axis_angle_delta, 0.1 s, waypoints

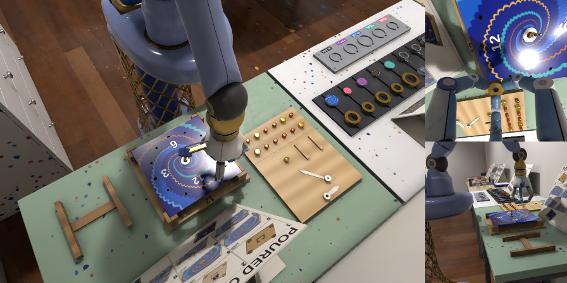R 485 -99 86, 1 1 -100, -74 68 0, 22, tips 0 -20 131, 16 9 131, -16 9 132. Base. Camera 721 -294 715, -41 29 -86, 55 83 1

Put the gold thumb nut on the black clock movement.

position: -4.5 -3.6 0.0; rotation: -0.15 0.19 0.97 2.1; gripper: 0.8; thumb: 0.0 0.3 -0.2; index: -0.6 -0.3 -0.4; middle: 0.7 -0.3 -0.4
base: 0.0 0.1 0.0
